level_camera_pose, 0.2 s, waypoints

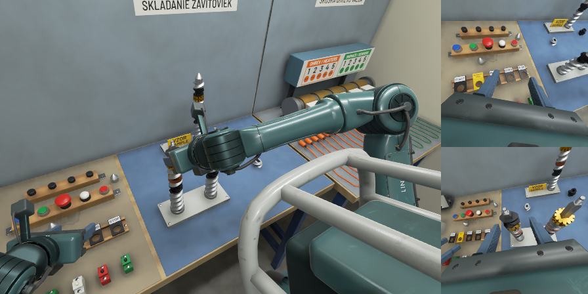R -69 394 426, -45 65 61, 80 -1 60, 62. L -294 507 284, -9 66 75, 99 -1 12, 62. Base. Camera 651, 5 64 76, 100 -7 0
R483599357455565561580499560062 L426627321491566575599499512062 B500500500

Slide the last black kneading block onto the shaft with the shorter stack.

R492592357456565561581499559062
